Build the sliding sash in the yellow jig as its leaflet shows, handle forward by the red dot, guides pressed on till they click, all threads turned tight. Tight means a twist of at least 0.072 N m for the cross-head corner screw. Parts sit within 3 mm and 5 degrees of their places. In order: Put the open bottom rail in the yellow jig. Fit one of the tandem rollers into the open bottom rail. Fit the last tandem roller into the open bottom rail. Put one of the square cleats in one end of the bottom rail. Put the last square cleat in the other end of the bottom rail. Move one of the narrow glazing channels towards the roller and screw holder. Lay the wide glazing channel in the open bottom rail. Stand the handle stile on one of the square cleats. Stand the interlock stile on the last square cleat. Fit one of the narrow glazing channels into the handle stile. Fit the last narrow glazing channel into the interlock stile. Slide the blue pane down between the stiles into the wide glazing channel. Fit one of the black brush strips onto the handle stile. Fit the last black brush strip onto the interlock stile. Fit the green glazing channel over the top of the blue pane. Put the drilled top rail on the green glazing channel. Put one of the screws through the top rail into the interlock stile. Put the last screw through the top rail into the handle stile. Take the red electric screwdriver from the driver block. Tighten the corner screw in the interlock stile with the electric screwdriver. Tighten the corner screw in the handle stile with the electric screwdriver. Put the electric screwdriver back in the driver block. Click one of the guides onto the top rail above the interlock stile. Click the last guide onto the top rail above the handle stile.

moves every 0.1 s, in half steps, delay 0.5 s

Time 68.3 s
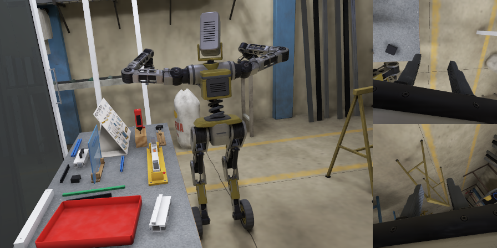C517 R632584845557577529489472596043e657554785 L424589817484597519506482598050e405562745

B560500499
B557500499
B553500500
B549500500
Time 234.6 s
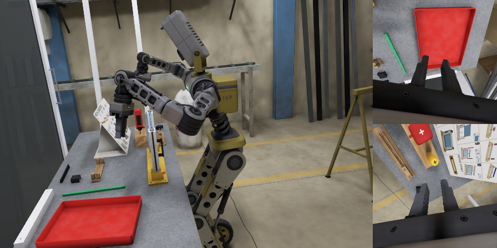C517 R422589727478597511403477505023e486565762 L430589524481597484478480405024e497574508

R499500498 B500500531
L502500499 B500500539
B500500547
B500500554
R500500497 B500500561
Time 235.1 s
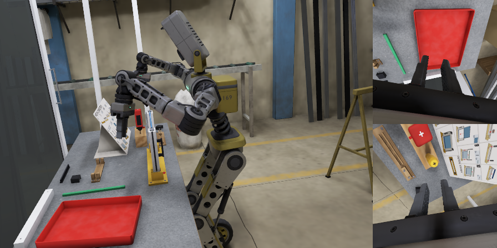C517 R420589724478597511403477503023e481565760 L433589522481597483481480404024e501574508

L502500499 B500500566
B500500571
B500500575
B500500579
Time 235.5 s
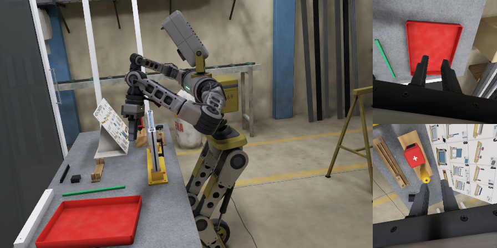C517 R410589710477597508403477490023e464565753 L448589511484597481493480402024e520574506

B500500581
L500500500500498500500 B500500582
B500500581
B500500580
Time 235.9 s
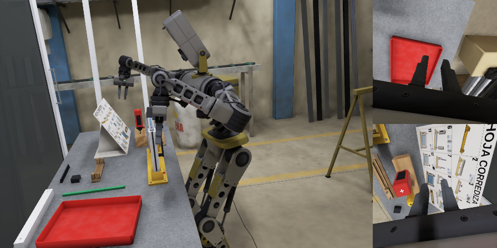C517 R397589685476597503407477471023e441565738 L476589498488597478513480403024e548574508

B500500579
B500500576
B500500572
B500500567
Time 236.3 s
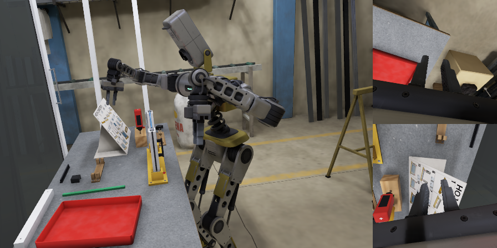C517 R389589652476597497417478449023e418565714 L511589490494597476537480409024e579574517

B500500561
B500500554
B500500547
B500500540
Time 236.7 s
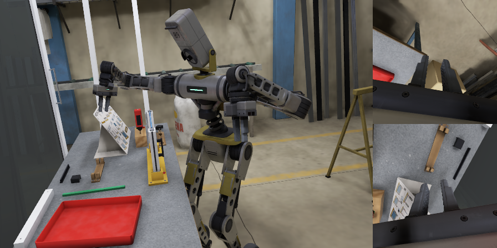C517 R389589620477597491431478431023e403565687 L545589491499597475557480421024e605574533

R498500501 L499500498 B500500532
B500500523
R498500501 L497500500 B500500514
R500500503 L497500500500502500500
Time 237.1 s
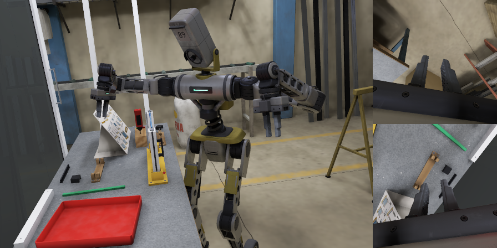C517 R394589596479597487445477420023e397565666 L571589497504597475571480432024e621574548

hold
hold
hold
R500500500500502500503
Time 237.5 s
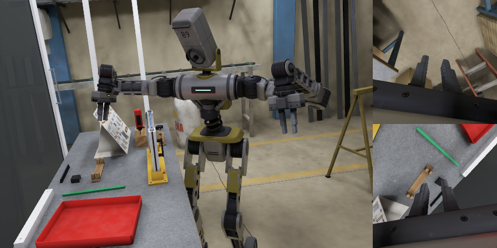C517 R398589585480597486452477415023e395565657 L583589502506597476576480439024e627574555

R494506502499510498500
R488512502500520497500
R483516504502528496500
R480520504501534494500
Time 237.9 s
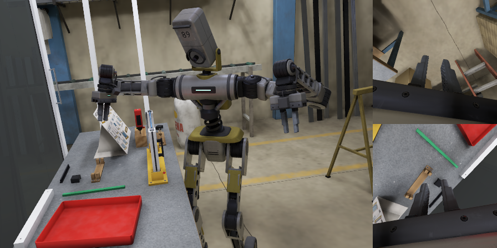C517 R398589585480597485452477415023e395565657 L583589502506597475576480438024e627574555

R478522505499538496500
R480522504499538496500
R480520504499538496500
R478520505501538494500
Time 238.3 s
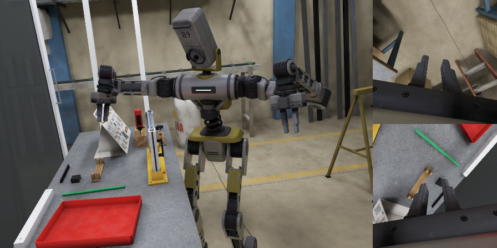C517 R397591585480597487444478420026e395566657 L583589502506597476576480438024e627574555

R478522505499538493500
R481522505498538494500
R481522505499538496500
R480520504499538496500
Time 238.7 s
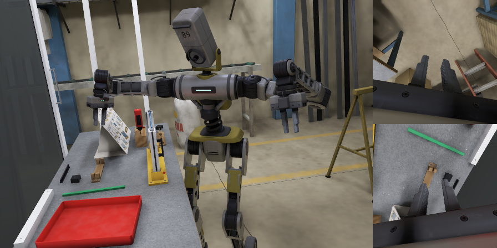C517 R392595586481598493423481439026e395566657 L583589502506597476576480438024e627574555

R478520502497538497500
R480520504497538497500
R480522504496538495500
R480522504496538495500
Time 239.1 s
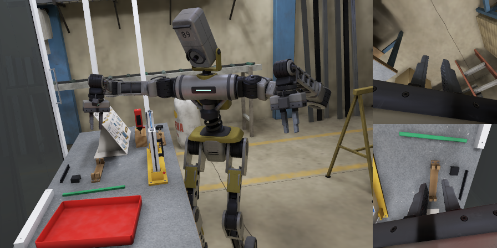C517 R388600587484599497408484464026e395567658 L583589502506597476576480438024e627574555

R480520504495538497500
R480520504496538498500
R478522502497538497500
R478522502496538495500
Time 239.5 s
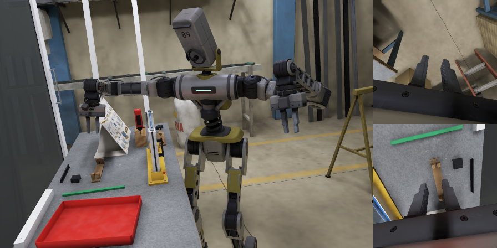C517 R383605588487599500401487493026e395568658 L583589502506597476576480438024e627574555

R481522502495536497500
R480520504494536499500
R478520502494538499500
R478520502496538498500
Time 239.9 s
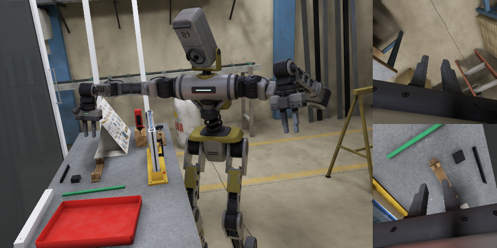C517 R379609589490599500403490522026e395568659 L583589502506597475576480438024e627574555

R478520502496538498500
R480522501494538499500
R478522502493538501500
R478520502493538501500
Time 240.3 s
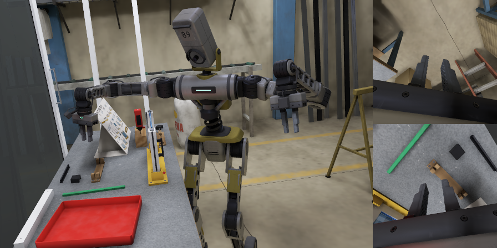C517 R374614589492600499413493548026e395568659 L583589502506597476576480438024e627574555

R478520502496538501500
R478522502496538501500
R478522502494538499500
R477520503496538501500
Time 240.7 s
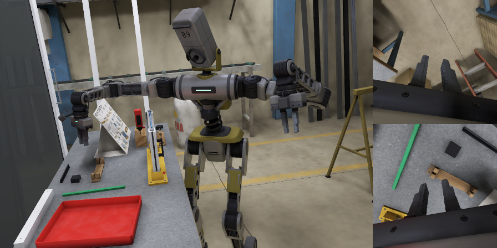C517 R370619590492600498430496572026e395569660 L583589502506597476576480438024e627574555

R477520503494536502500
R478520502494536502500
R477520503494538502500
R477520501495538504500
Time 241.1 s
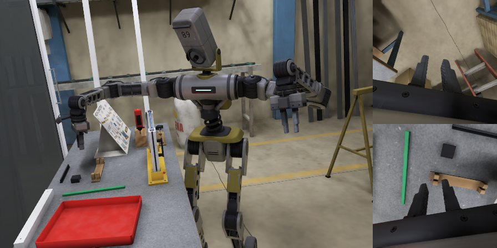C517 R365623590491600496454499589026e395569660 L583589502506597476576480438024e627574555

R477522503495538504500
R477522503495538504500
R477520503498538504500
R477520503498538504500
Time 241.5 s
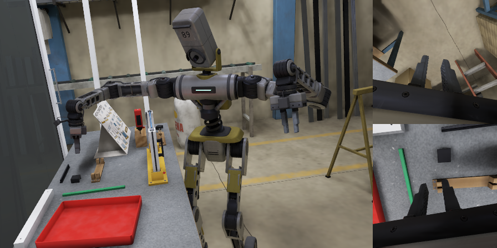C517 R360628591489599495481503598026e395570660 L583589502506597476576480438024e627574555

R477522503497538505500
R478520505497538505500
R478520505497538505500e498498488 Le502500499
R477520503497538505500
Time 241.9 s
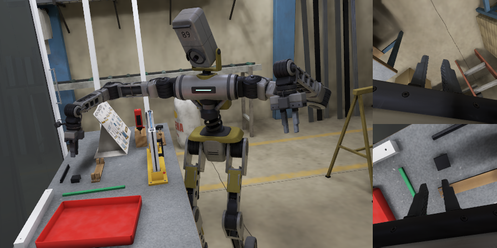C517 R355632592485599495510506599026e395571658 L583589502506597475576480438024e627574555

R477520503497538505500
R478522505498536504500
R478520505499536506500
R478520505499538506500
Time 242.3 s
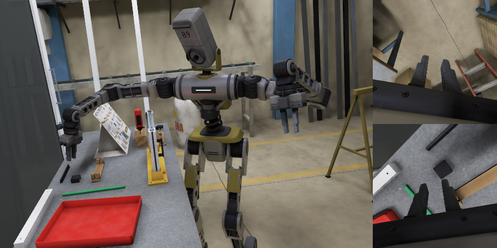C517 R350637593481598499538509592026e394572656 L583589502506597476576480438024e627574555

R478520505499538506500
R478520505501538504500
R478520505502538506500
R478522505501538507500
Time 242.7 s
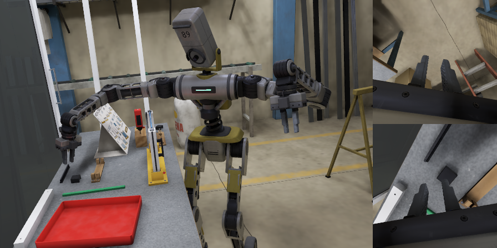C517 R345642593477597503562512578026e394573651 L583589502506597475576480438024e627574555

R478522505499538506500
R478520505501538504500
R479518507502536506500
R481518505501534507500
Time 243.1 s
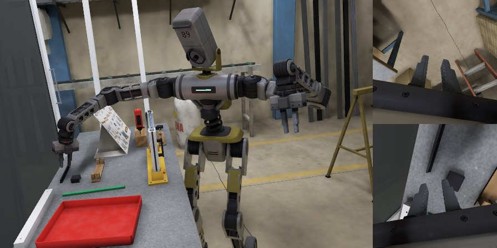C517 R340646595475596510581515557026e394576645 L583589502506597476576480438024e627574555

R485516504501528504500
R491510502500518503500
R496504501500510503500
hold
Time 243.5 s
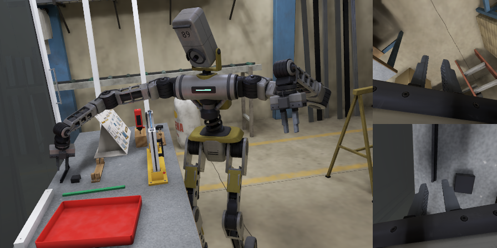C517 R335651596476595518593518532026e394579637 L583589502506597476576480438024e627574555

hold
R498514501502498499500
R497528503500498497500
R497536503
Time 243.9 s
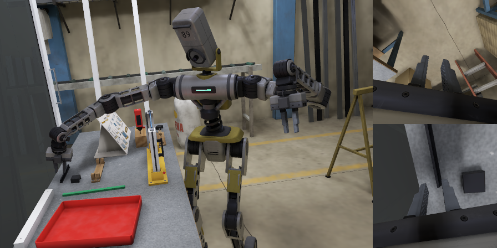C517 R333654597476595523597521514026e395581632 L583589502506597476576480438024e627574555

R497534505
R497530503
R497526503
R498516501
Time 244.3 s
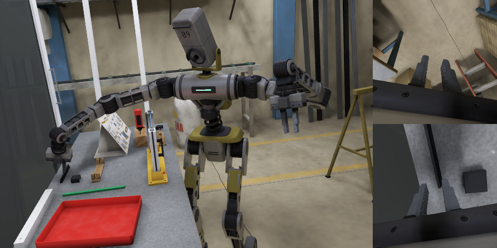C517 R332656597477594523597521514026e396583630 L583589502506597475576480438024e627574555

hold
hold
R500500500500500500474
hold
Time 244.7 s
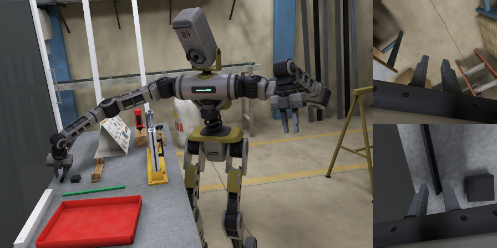C517 R331663598477595523597520514026e398587627 L583589502506597476576480438024e627574555

hold
hold
R500500500
hold
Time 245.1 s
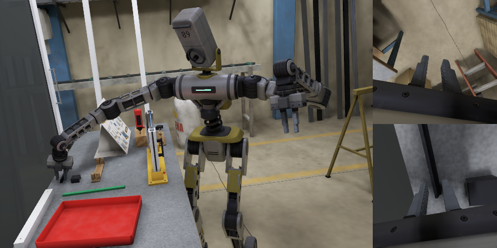C517 R331664598477595523597520514026e398587626 L583589502506597476576480438024e627574555

hold
R500476500
R502450499498498501500
R519434495493494498500
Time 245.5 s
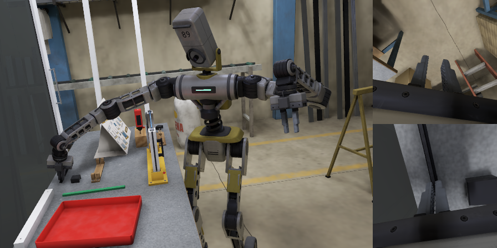C517 R331664598477595523597520514004e398587627 L583589502506597476576480438024e627574555

R541432490486488493500
R558434486480482491500
R571438483474478490500
R579438479471476487500
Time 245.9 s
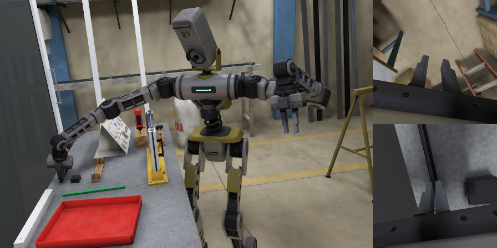C517 R331660598477595523597520514004e396584630 L583589502506597476576480438024e627574555

R580438481471476487500
R579438479471476487500
R580438478473474486500
R582436479473474486500
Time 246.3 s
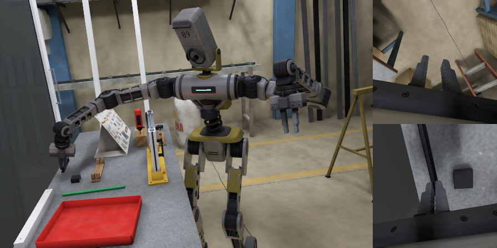C517 R341646595479597509596519522004e394575650 L583589502506597476576480438024e627574555

R583436481473476483500
R583434481475476482500e513492541
R583434481476474481500e512500534
R583434481475474479500
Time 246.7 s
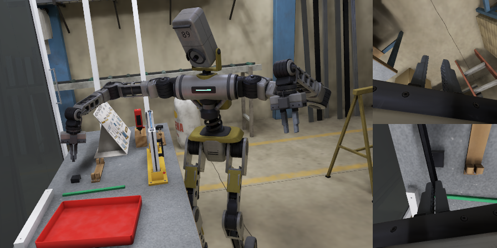C517 R358632591487598485592517536004e397569665 L583589502506597476576480438024e627574555

R583434481477476478500
R584434483479476478500
R583434484481474477500
R583432484480474475500
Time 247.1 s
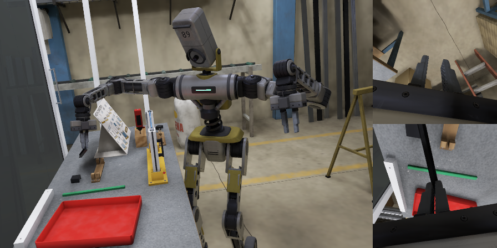C517 R376618587503594466586515549004e400566674 L583589502506597476576480438024e627574555

R584432485480476475500
R585432487481476477500
R584432488482476476500
R584432488486474473500
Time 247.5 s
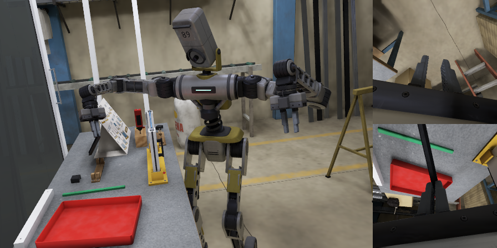C517 R394604583524585454578512562004e402566678 L583589502506597476576480438024e627574555

R584430488487474472500
R582432489487476472500
R580432491490476472500
R580430491490476472500
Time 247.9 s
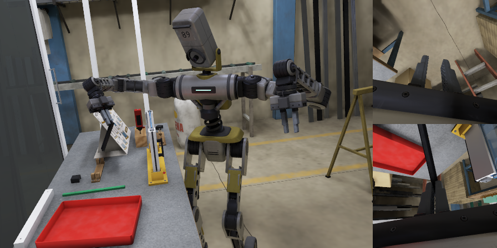C517 R412589580547572449567509574004e401566677 L583589502506597476576480438024e627574555

R580432491490476472500
R577434493491476471500
R573436494493478472500
R559446496492482478500
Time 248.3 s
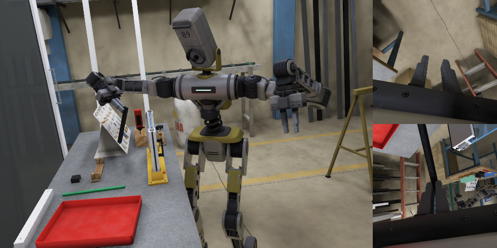C517 R430574578569555453554504584004e399566671 L583589502506597476576480438024e627574555

R542462497494488484500
R522480498497494490500
R507494499
hold
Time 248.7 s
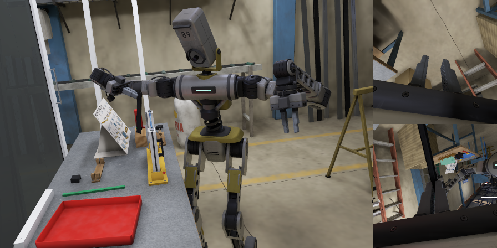C517 R447560576586536465538500593004e396566662 L583589502506597476576480438024e627574555

hold
B500500498
B500500493
B500500484
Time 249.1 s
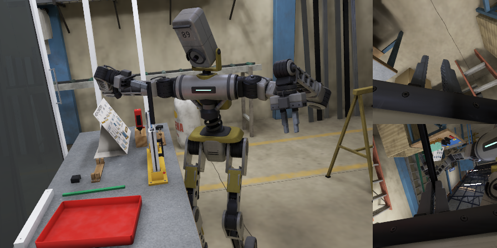C517 R455553576592526471531500595004e395566658 L583589502506597476576480438024e627574555

B500500474
L497500500 B500500465
B500500458
R498500501 B500500450
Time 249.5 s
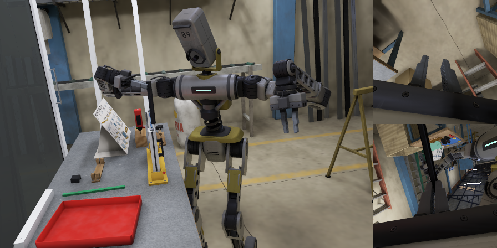C517 R455553576592526470531500595004e395566659 L582589501506597475575480438024e626574554

B500500443
L497500500 B500500437
B500500431
B500500427
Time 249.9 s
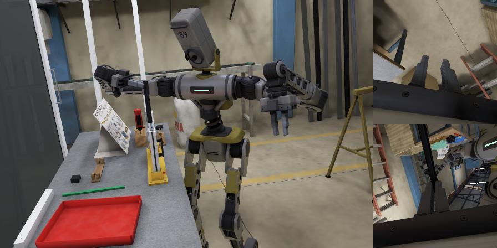C517 R449553583588526461541500591004e398566672 L568589496503597475569480430024e617574544

B500500423
B500500421
B500500419
R501500502 B500500419
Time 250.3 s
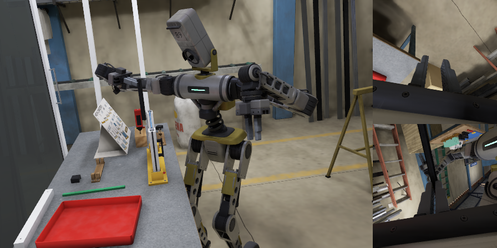C517 R440553599579526445557500582004e407566695 L541589490499597475555480419024e598574528

B500500419
B500500420
B500500423
B500500427
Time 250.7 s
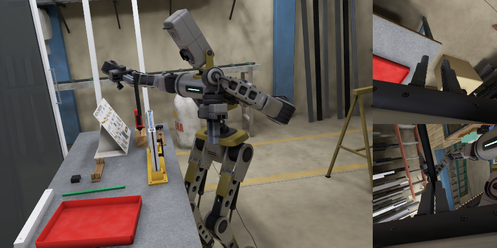C517 R434553620564526427575500566004e424566721 L506589491493597476534480408024e570574514

B500500432
B500500437
B500500443
R499500498 B500500450
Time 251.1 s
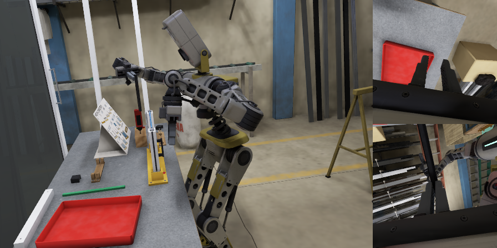C517 R433553642545526414589500546004e448566743 L471589500487597478511480403024e539574506

L502500499 B500500457
B500500466
B500500475
L502500499 B500500483
